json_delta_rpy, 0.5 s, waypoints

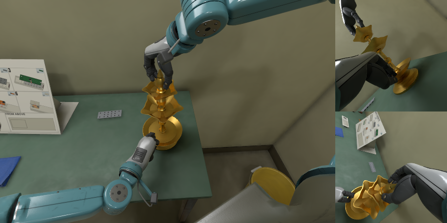R 470 -184 293, 0 -1 -100, 97 25 0, 37, tips 15 21 124, 21 72 125, 4 73 125. L 419 -133 62, 46 -49 -74, -51 54 -67, 0, tips 14 -36 123, 21 -49 125, 4 -50 124. Base. Head -28 49. Camera 140 -37 572, 58 -31 -75, -46 -89 0

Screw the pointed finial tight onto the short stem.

{"right": {"position": {"x": -1.2, "y": 0.1, "z": -0.5}, "rotation": {"roll": 0.4, "pitch": 0.4, "yaw": 50.1}, "grip": 0.27, "thumb": {"thumb_x": 0.0, "thumb_y": 5.0, "thumb_z": 0.0}, "index": {"index_x": 0.0, "index_y": -5.8, "index_z": 0.0}, "middle": {"middle_x": 0.0, "middle_y": -7.7, "middle_z": 0.0}}, "left": {"position": {"x": 0.1, "y": 0.6, "z": -1.7}, "rotation": {"roll": 0.3, "pitch": 0.2, "yaw": 0.0}, "thumb": {"thumb_x": 1.3, "thumb_y": -24.9, "thumb_z": -10.9}, "index": {"index_x": -1.9, "index_y": 20.8, "index_z": -11.0}, "middle": {"middle_x": 1.2, "middle_y": 8.1, "middle_z": -4.0}}}
